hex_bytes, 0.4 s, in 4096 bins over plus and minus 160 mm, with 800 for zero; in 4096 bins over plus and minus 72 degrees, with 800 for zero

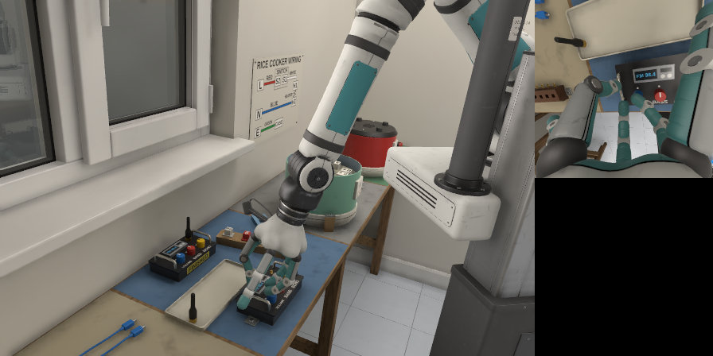R 23 500 694, -29 95 -6, 96 29 -5, 24, tips 0 -20 147, 112 -36 130, 12 16 147, -12 16 147, -113 -36 129. Base. Camera 579, 2 37 93, 100 -7 0

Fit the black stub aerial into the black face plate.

7BD72A7C38E87C980ED94800800800800800800800800800800800800800800800800800800
